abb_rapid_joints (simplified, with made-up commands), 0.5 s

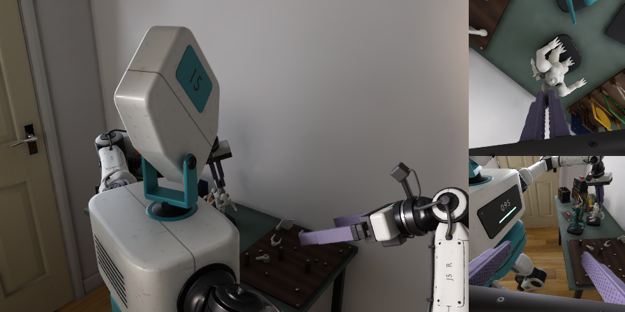R joints 67 58 -31 103 -37 96 -34, 334 -162 1072, -28 83 -48, 96 22 -18, 128. L joints 124 78 -116 99 -95 83 -93, 489 493 885, 31 13 -94, -88 40 -23, 7. Torso joints 225. Camera -231 -671 1533, 52 77 -37, 83 -56 -1
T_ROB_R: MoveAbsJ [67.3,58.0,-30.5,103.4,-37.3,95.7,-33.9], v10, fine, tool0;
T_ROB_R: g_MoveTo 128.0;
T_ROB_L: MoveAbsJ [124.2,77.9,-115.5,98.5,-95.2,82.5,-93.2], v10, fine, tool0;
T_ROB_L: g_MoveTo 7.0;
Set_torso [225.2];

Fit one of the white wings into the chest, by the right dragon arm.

T_ROB_R: MoveAbsJ [67.4,57.7,-30.7,103.0,-37.5,95.9,-33.9], v10, fine, tool0;
T_ROB_L: MoveAbsJ [122.4,75.7,-115.3,95.2,-93.4,82.8,-94.5], v30, fine, tool0;
T_ROB_L: g_MoveTo 0.0;
